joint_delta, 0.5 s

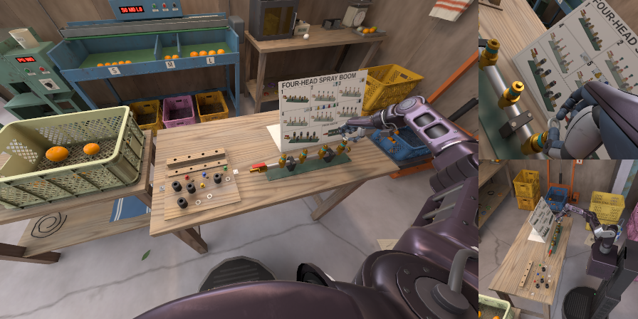R joints 67 70 -69 51 116 -62 -58, 506 -504 119, 0 1 -100, 87 48 1, 6, tips 15 25 91, 15 51 92, 6 37 57, -8 35 50, -18 34 46. Torso joints 661. Base. Head -9 52. Camera 125 -16 567, 61 -10 -79, -16 -99 0

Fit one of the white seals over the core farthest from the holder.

R501477499442506490465494t500504498i500497498m500500500r500500500l500500500 B500500500
